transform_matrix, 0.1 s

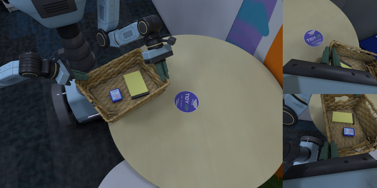R 304 18 132, -2 72 -69, 94 25 23, 8. L 417 321 132, 73 6 -68, 26 -94 20, 8. Camera 854 85 859, -47 15 -87, 33 95 -2
right matrix: -0.337 0.941 -0.022 0.304 0.648 0.249 0.720 0.018 0.683 0.228 -0.694 0.132; gripper: 0.008
left matrix: 0.627 0.260 0.735 0.417 0.324 -0.944 0.057 0.321 0.709 0.202 -0.676 0.132; gripper: 0.008

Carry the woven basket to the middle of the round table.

right matrix: -0.338 0.941 -0.022 0.304 0.643 0.248 0.725 0.018 0.687 0.231 -0.689 0.143; gripper: 0.001
left matrix: 0.627 0.251 0.738 0.417 0.338 -0.941 0.033 0.321 0.702 0.228 -0.674 0.143; gripper: 0.000
